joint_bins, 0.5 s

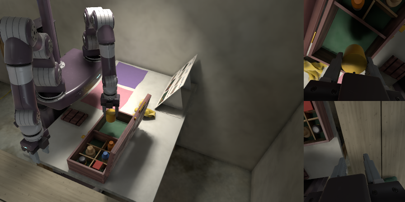R joints 63 13 22 126 -1 18 -63, 185 -437 243, 0 -1 -100, 1 -100 1, 42. L joints -45 22 38 107 -2 12 -21, 280 -30 165, 1 0 -100, -93 -37 -1, 54. Torso joints 825. Base. Camera 718 -823 1060, -20 73 -66, 93 35 11

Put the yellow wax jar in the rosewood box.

128 128 128 128 128 128 128 114 94 154 113 92 129 153 98 127 128 128 128 128
